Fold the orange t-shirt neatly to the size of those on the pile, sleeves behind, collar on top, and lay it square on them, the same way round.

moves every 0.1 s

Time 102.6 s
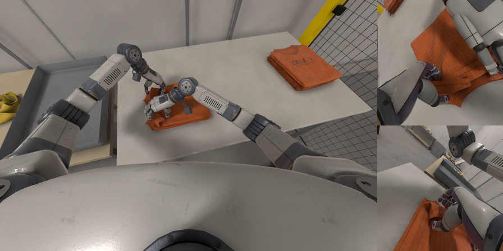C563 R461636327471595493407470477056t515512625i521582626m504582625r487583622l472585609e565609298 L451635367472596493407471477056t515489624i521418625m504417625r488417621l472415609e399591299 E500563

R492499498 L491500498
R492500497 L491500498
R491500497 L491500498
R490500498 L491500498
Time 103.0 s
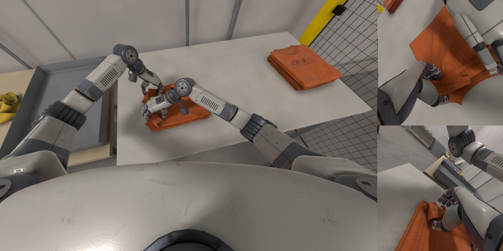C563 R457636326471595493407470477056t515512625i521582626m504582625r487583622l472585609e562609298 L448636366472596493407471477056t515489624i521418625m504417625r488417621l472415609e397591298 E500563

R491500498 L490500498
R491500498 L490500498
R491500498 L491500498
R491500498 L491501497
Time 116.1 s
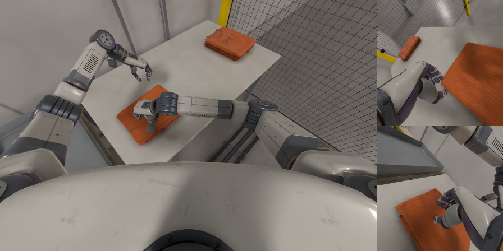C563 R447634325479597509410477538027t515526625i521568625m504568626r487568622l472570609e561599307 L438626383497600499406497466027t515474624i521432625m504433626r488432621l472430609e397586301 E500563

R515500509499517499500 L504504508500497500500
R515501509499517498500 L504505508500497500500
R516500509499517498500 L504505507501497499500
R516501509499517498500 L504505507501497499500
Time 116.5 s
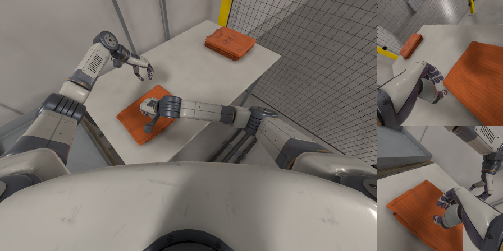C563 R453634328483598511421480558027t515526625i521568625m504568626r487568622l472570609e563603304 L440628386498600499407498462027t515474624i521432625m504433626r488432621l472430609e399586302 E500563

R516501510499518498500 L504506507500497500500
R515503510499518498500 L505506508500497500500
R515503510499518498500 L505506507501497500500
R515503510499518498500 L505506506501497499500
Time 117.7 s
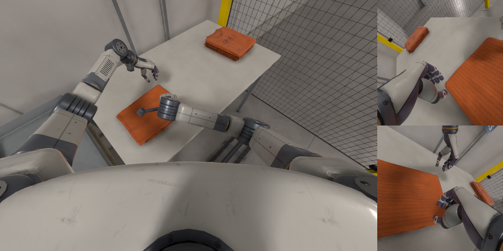C563 R472639342498599511483489598027t515526625i521568625m504568626r487568622l472570609e558612297 L445637393500600500413500451027t515474624i521432625m504433626r488432621l472430609e406589305 E500563

R513507512498517499500e492501499 L504509504500497500500
R513507511498517499500e492500500 L504509503501497500500
R512506511498516500500 L504508503501497499500
R511507511498516500500 L504508502501497499500
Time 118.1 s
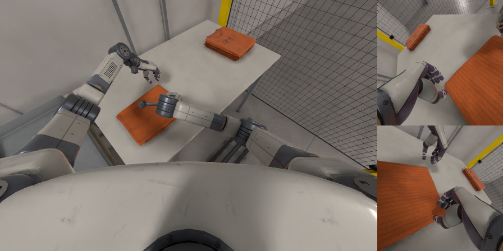C563 R477642346500600508507492599027t515526625i521568625m504568626r487568622l472570609e555612296 L447640395501600501415501447027t515474624i521432625m504433626r488432621l472430609e408590305 E500563

R510506511499515500500 L503508502
R510506511499515500500 L503509502500498500500
R511507510499514500500 L503508502500497500500
R510507510498514500500 L504508502500497500500
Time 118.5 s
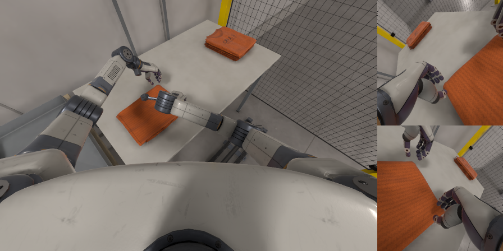C563 R481644350501600506527494596027t515526625i521568625m504568626r487568622l472570609e551613295 L448644395501600501417501444027t515474624i521432625m504433626r488432621l472430609e409592305 E500563

R510506509498513500500 L503507501500498500500
R509505509499512500500 L503507501500498499500
R508505508499511500500 L502506501
R507505508499511500500e496495505 L502506502501498500500
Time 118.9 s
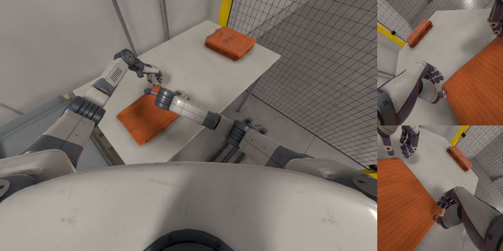C563 R485647354502600504543496590027t515526625i521568625m504568626r487568622l472570609e548613295 L449646396502600501418502442027t515474624i521432625m504433626r488432621l472430609e411593305 E500563

R507505508499511501500e498492508 L502506502501498500500
R507505507500510501500e499492507 L503506501500498500500
R507504506499509501500e498494506 L503505500
R506504506499508500500e498494506 L502505500500499500500
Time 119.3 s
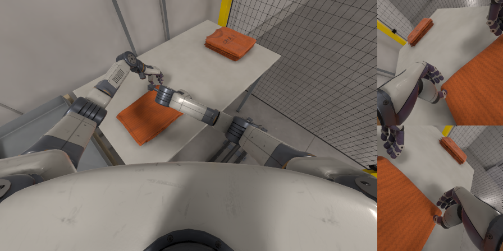C563 R488649357501600502555497583027t515526625i521568625m504568626r487568622l472570609e548610297 L450649396502600501420502440027t515474624i521432625m504433626r488432621l472430609e412594305 E500563

R504503504499506500500
L500501501
hold
hold
hold
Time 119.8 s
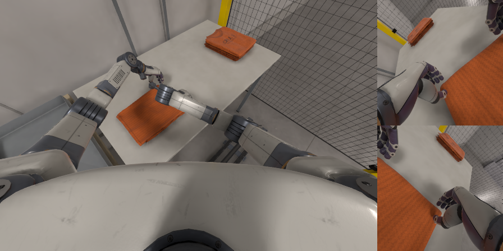C563 R488649357501600502558498581027t515526625i521568625m504568626r487568622l472570609e547610298 L451649397502600501420502440027t515474624i521432625m504433626r488432621l472430609e412594305 E500563

hold
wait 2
L499500499
hold
hold
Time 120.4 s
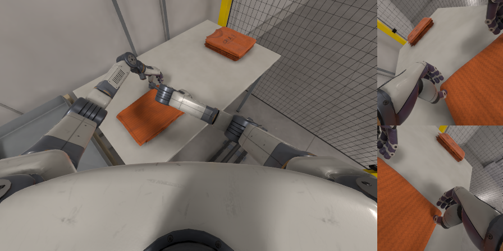C563 R488649357501600502558498581027t515526625i521568625m504568626r487568622l472570609e547610298 L450649396502600501420502440027t515474624i521432625m504433626r488432621l472430609e412594304 E500563

hold
R499503500e501498502 L500504500
R499506500e502497503 L500507500
R499508501e502497503 L500509500
R499508500e502497503 L500508500
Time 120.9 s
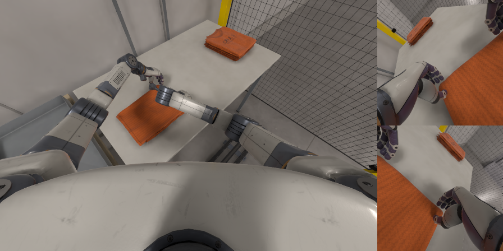C563 R488651357501600502558498581027t515526625i521568625m504568626r487568622l472570609e548609299 L450651396502600501420502440027t515474624i521432625m504433626r488432621l472430609e413595304 E500563

R499508500 L500508500
R499508500501500500500 L500508499501499500500
R499509500 L500508499
R499509500 L500508500
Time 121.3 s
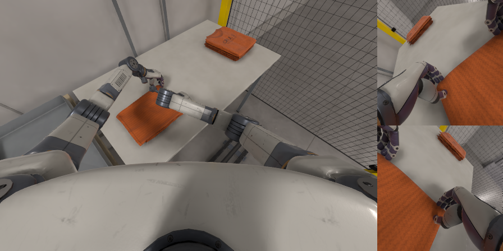C563 R488655358502600503558497581027t515526625i521568625m504568626r487568622l472570609e547609299 L450655396502600502421503439027t515474624i521432625m504433626r488432621l472430609e413596304 E500563

R499508500500499500500 L500509500
R499508500e501497502 L500508500
L500505499
L500502500
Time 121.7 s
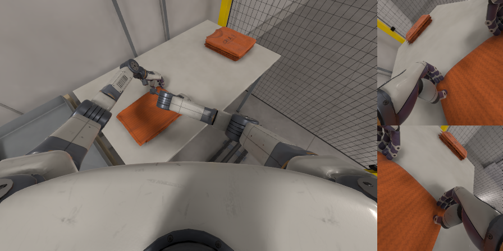C563 R487658357502600503558497582027t515526625i521568625m504568626r487568622l472570609e547608299 L450658396502600502421503439027t515474624i521432625m504433626r488432621l472430609e415597304 E500563

hold
hold
hold
R500501501 L500501500
R500502501 L500502500
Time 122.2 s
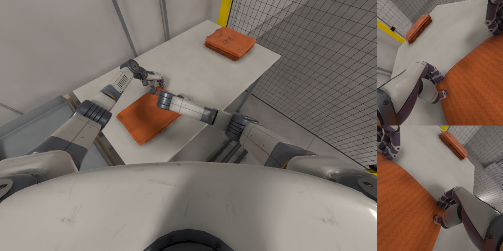C563 R487658358502600503558497582027t515526625i521568625m504568626r487568622l472570609e547608299 L450658396502600502421503439027t515474624i521432625m504433626r488432621l472430609e415597304 E500563

R500503500 L500503500
R500504500
R500504500t500499500 L500502500
R500504500 L500502500
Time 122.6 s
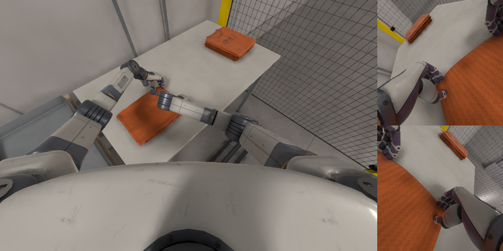C563 R487659358502600503558497582027t515526625i521568625m504568626r487568622l472570609e547609299 L450658396502600502421503439027t515474624i521432625m504433626r488432621l472430609e415597304 E500563

L500503500
Lm500499500
R500503500 L500503500
L500503501
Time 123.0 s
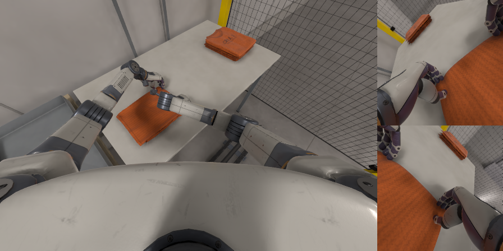C563 R487659358501600503558497582026t515526624i521568625m504568625r487568622l472570609e547609299 L450659396502600502421503439027t515474624i521432625m504432625r488432621l472430609e415597304 E500563

R500503500
Rm500501500 L500503500
Rt501498500
R500503500 Lm500500499
hold
Ri500500501
hold
Lm500500501
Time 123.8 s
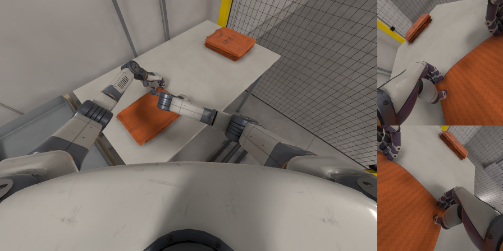C563 R487659358501600503558497582027t515526624i521568626m504568625r487568622l472570609e547609299 L450659396502600502421503439027t515474624i521432625m504432624r488432621l472430609e415597304 E500563

Rt500504500i500493499m500495500r500494500l500495500 Lt500495500i500505500m500503501r500504500l500505500
R500504500i500492499 L499503501m500504501
Rm500495500r500494500l500495500 L499504501i500505500m500505500r500504500l501506500
Rt500504500i500494500m500495500r500494500l500495500 Lt500495500i500506500m500505500r500504500l501506500
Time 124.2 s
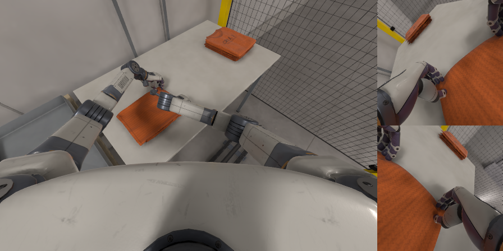C563 R487659358501600503558497582019t515528624i521562626m504563625r487562622l472565609e547609299 L450659397502600502421503439021t515472625i521437626m504436626r488436621l472436609e416597305 E500563

Rt500504500i500494500m500495500r500494500l500495500 Lt500495500i500506500m500506500r500504500l500506500
Rt500505500i500494500m500495500r500494499l500495500 Lt500494500i500506500m500506500r500504500l500505500
Rt500506500i500492499m500495500r500494499l500495500 L500504500t500493499i500507499m500506499r500504500l500505500
Rt500507500i500492499m500494500r500494500l500495500 Lt500497499i500508499m500507499r500504500l500506500
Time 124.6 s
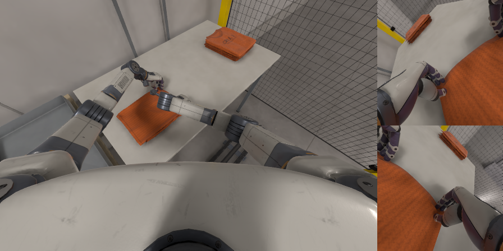C563 R487659358501600503558497582012t515531625i521556626m504558626r487554621l472558609e547609299 L451659397502600502421503439014t514470625i521442626m504441626r488441621l472443609e416597305 E500563

Rt500507500i500492499m500494500r500495500l501495500 Li500508499m500507499r500504500l500506500
Rt500509499i500492498m500494499r500495500l501495500 Li500507499r500505500l500506500
Ri500492498m500493499r500495500l500495500 Li500508498m500507499r500505500l500505500
Rt500504499m500493499l500495500 Li499507498m500507499r500505500
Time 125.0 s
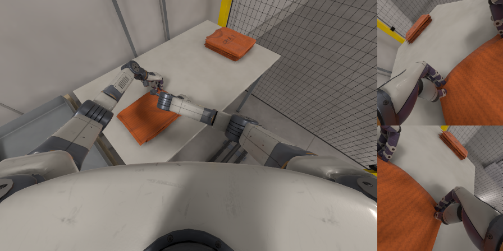C563 R487659358501600503558497582002t515535626i522551626m504553626r487548622l472552609e547609299 L451659397502600502421503439010t514471625i522448626m504445626r487447621l472450610e416597305 E500563

Rm500494500l500496500 L498505500i499506498m500507499r500505500
Rt500511497m501497498 Lt501492498i499503499m501503498r500506500
Rt502525491i498489495m501494496 Lt502478493i499509496m501506496
Rt504537484i497483492m501491494 Lt504466487i498515493m501509495
